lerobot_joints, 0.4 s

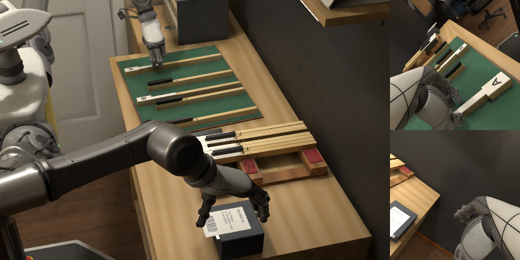R joints 47 127 -35 123 110 -54 25, 471 -511 287, 0 0 -100, 100 0 0, 104, tips 9 -10 133, 25 112 135, 7 113 135, -11 113 131. L joints 40 103 -48 108 137 -59 -83, 483 476 43, 14 1 -99, -8 100 -1, 17, tips 16 -34 134, 26 -67 136, 7 -67 135, -11 -44 71. Torso joints 593. Base. Camera 228 -1284 1152, 17 76 -63, 97 -23 -1
{"right_j1.pos": 47.3, "right_j2.pos": 127.3, "right_j3.pos": -35.4, "right_j4.pos": 122.5, "right_j5.pos": 110.2, "right_j6.pos": -53.7, "right_j7.pos": 25.1, "right_grip.pos": 100, "right_thumb_x.pos": 8.8, "right_thumb_y.pos": -10.0, "right_thumb_z.pos": 133.1, "right_index_x.pos": 24.9, "right_index_y.pos": 112.2, "right_index_z.pos": 134.9, "right_middle_x.pos": 6.5, "right_middle_y.pos": 112.7, "right_middle_z.pos": 135.3, "right_ring_x.pos": -11.4, "right_ring_y.pos": 113.1, "right_ring_z.pos": 131.3, "left_j1.pos": 39.9, "left_j2.pos": 102.6, "left_j3.pos": -48.0, "left_j4.pos": 108.5, "left_j5.pos": 136.6, "left_j6.pos": -59.2, "left_j7.pos": -82.5, "left_grip.pos": 17, "left_thumb_x.pos": 15.8, "left_thumb_y.pos": -33.9, "left_thumb_z.pos": 134.1, "left_index_x.pos": 25.8, "left_index_y.pos": -67.3, "left_index_z.pos": 135.7, "left_middle_x.pos": 7.1, "left_middle_y.pos": -67.5, "left_middle_z.pos": 135.2, "left_ring_x.pos": -10.8, "left_ring_y.pos": -43.6, "left_ring_z.pos": 71.1, "t1.pos": 593.5, "forward.pos": 0.0, "left.pos": 0.0, "turn_left.pos": 0.0}

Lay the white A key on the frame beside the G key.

{"right_j1.pos": 47.4, "right_j2.pos": 127.4, "right_j3.pos": -35.4, "right_j4.pos": 122.5, "right_j5.pos": 110.2, "right_j6.pos": -53.7, "right_j7.pos": 25.1, "right_grip.pos": 100, "right_thumb_x.pos": 8.8, "right_thumb_y.pos": -9.9, "right_thumb_z.pos": 133.1, "right_index_x.pos": 24.9, "right_index_y.pos": 112.2, "right_index_z.pos": 134.9, "right_middle_x.pos": 6.5, "right_middle_y.pos": 112.7, "right_middle_z.pos": 135.4, "right_ring_x.pos": -11.4, "right_ring_y.pos": 113.0, "right_ring_z.pos": 131.4, "left_j1.pos": 38.9, "left_j2.pos": 101.8, "left_j3.pos": -48.5, "left_j4.pos": 108.6, "left_j5.pos": 135.9, "left_j6.pos": -57.9, "left_j7.pos": -83.1, "left_grip.pos": 17, "left_thumb_x.pos": 16.2, "left_thumb_y.pos": -33.9, "left_thumb_z.pos": 134.2, "left_index_x.pos": 25.8, "left_index_y.pos": -67.3, "left_index_z.pos": 135.7, "left_middle_x.pos": 7.1, "left_middle_y.pos": -67.4, "left_middle_z.pos": 135.1, "left_ring_x.pos": -10.9, "left_ring_y.pos": -43.6, "left_ring_z.pos": 71.1, "t1.pos": 593.5, "forward.pos": -0.1, "left.pos": -0.2, "turn_left.pos": 0.0}
